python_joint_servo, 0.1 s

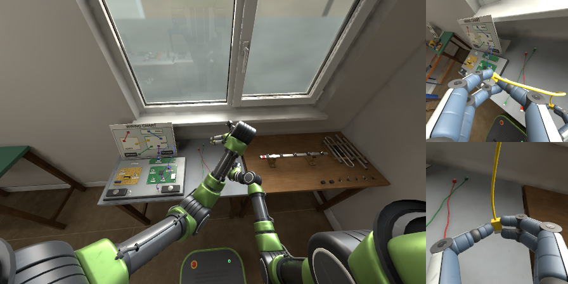R joints 2 -4 96 49 -59 36, 616 -158 870, 86 3 -51, 17 -95 24, 9, tips 0 -14 129, 12 13 130, -12 13 130. L joints -42 35 92 -24 -99 124, 605 -53 1116, 42 66 -62, 39 -75 -53, 0, tips 0 8 143, 12 -14 148, -12 4 141. Torso joints 664. Base. Camera 112 -7 1668, 67 -5 -74, -7 -100 0
right.servo_j([0.028, -0.070, 1.677, 0.851, -1.038, 0.623])
right.gripper.move(0.009)
right.move_thumb(0.000, -0.014, 0.129)
right.move_index(0.012, 0.013, 0.130)
right.move_middle(-0.012, 0.013, 0.130)
left.servo_j([-0.741, 0.611, 1.600, -0.421, -1.731, 2.168])
left.gripper.move(0.000)
left.move_thumb(0.000, 0.008, 0.143)
left.move_index(0.012, -0.014, 0.148)
left.move_middle(-0.012, 0.004, 0.141)
torso.move(0.664)
base.move(0.000, 0.000, 0.000)

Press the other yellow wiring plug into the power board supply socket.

right.servo_j([0.048, -0.019, 1.589, 1.025, -1.121, 0.618])
right.gripper.move(0.000)
right.move_thumb(0.000, -0.009, 0.126)
right.move_index(0.012, 0.008, 0.127)
right.move_middle(-0.012, 0.010, 0.129)
left.servo_j([-0.774, 0.670, 1.534, -0.468, -1.753, 2.165])
left.move_thumb(0.000, -0.013, 0.132)
left.move_index(0.012, 0.020, 0.128)
left.move_middle(-0.012, 0.014, 0.134)
